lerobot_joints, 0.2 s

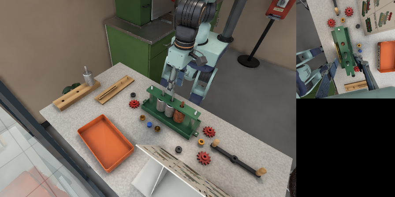R joints -35 15 -23 123 8 44 98, 404 98 224, 1 0 -100, 100 -2 1, 60. Torso joints 437. Base. Camera 857 280 671, -55 -38 -75, -60 80 2
{"j1.pos": -35.2, "j2.pos": 14.6, "j3.pos": -23.0, "j4.pos": 122.8, "j5.pos": 8.4, "j6.pos": 43.6, "j7.pos": 98.2, "grip.pos": 44, "t1.pos": 437.2, "forward.pos": 0.0, "left.pos": 0.0, "turn_left.pos": 0.0}

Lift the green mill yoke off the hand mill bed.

{"j1.pos": -35.5, "j2.pos": 14.9, "j3.pos": -23.2, "j4.pos": 122.6, "j5.pos": 8.3, "j6.pos": 43.8, "j7.pos": 99.7, "grip.pos": 44, "t1.pos": 437.3, "forward.pos": 0.0, "left.pos": 0.0, "turn_left.pos": 0.0}
